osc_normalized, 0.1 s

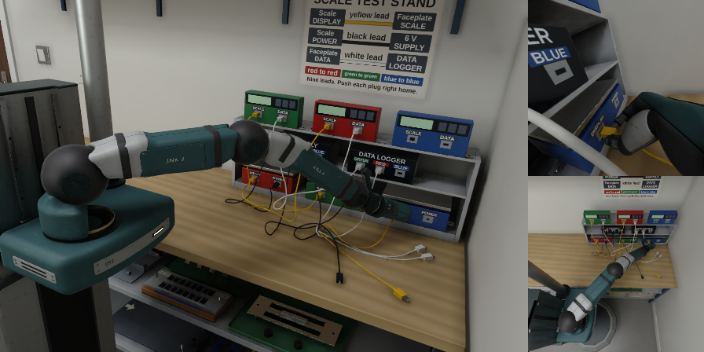R 585 680 59, -5 82 -57, 100 2 -5, 2, tips 13 36 124, 16 60 126, 7 45 62. Base. Camera 654 -455 584, -39 84 -37, 90 44 5

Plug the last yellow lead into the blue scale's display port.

[0.000, 0.016, -0.001, 0.000, 0.000, 0.000, 1.00, 0.007, 0.004, 0.002, 0.000, 0.000, 0.000, 0.000, 0.000, 0.000, 0.000, 0.000, 0.000]
